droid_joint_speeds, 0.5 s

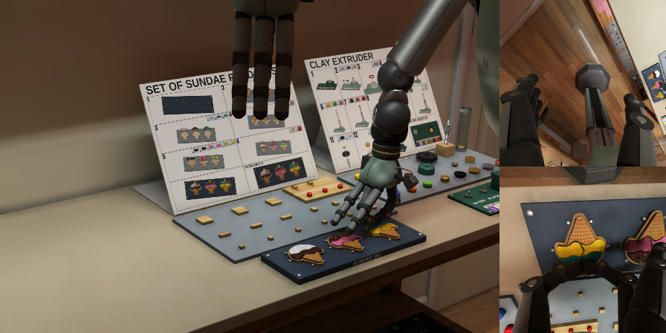R joints 45 99 -105 114 -27 -11 54, 208 -505 30, 6 7 -100, 75 65 9, 0, tips 0 -9 129, 23 100 132, 0 5 131, -23 100 132. L joints 152 32 -127 114 -72 47 -108, 449 185 507, 0 0 -100, 0 -100 0, 126, tips 0 76 145, 23 -74 147, 0 -74 147, -23 -74 147. Torso joints 812. Base. Camera 434 1120 765, 3 -93 -36, -100 -4 4

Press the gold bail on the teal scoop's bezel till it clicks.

[-0.03, -0.08, -0.03, -0.08, 0.07, 0.00, 0.00, 1.00, 0.000, 0.000, 0.000, 0.000, 0.000, 0.000, 0.000, 0.000, 0.000, 0.000, 0.000, 0.000, 0.00, -0.01, 0.00, -0.01, 0.00, 0.00, 0.00, 0.00, 0.000, 0.000, 0.000, 0.000, 0.000, 0.000, 0.000, 0.000, 0.000, 0.000, 0.000, 0.000, -0.001, 0.000, 0.000, 0.000]
